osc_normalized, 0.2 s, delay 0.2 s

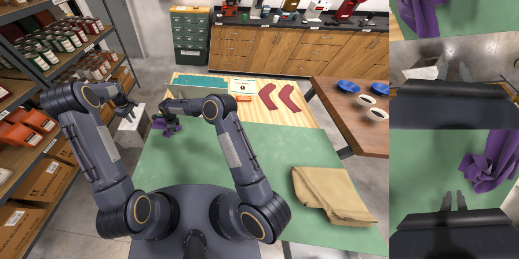R 509 135 902, 0 -1 -100, 99 12 0, 13. L 558 387 970, -1 0 -100, -96 29 1, 26. Base. Head 0 55. Camera 46 2 1589, 57 0 -82, 0 -100 0

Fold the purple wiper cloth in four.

[0.038, 0.096, -0.055, -0.007, -0.011, 0.149, 0.77, 0.051, 0.023, -0.018, 0.001, 0.003, -0.198, 0.53, 0.000, 0.000, 0.000, 0.000, 0.000]
